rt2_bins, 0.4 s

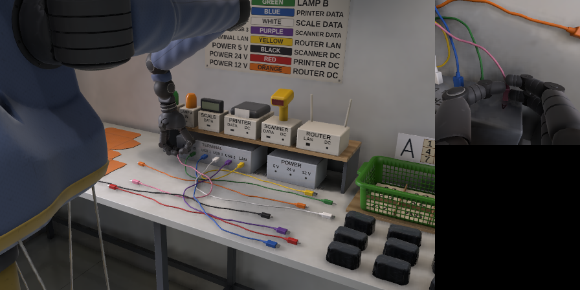R 830 38 33, 9 -15 -98, 1 99 -15, 1, tips 0 -14 159, 15 5 160, -15 13 160. Base. Camera -550 -763 662, 85 39 -35, 42 -91 0

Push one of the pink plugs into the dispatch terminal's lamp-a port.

0 127 129 127 128 128 128 255 128 128 128 128 128 128 128 128 128 128 128 128
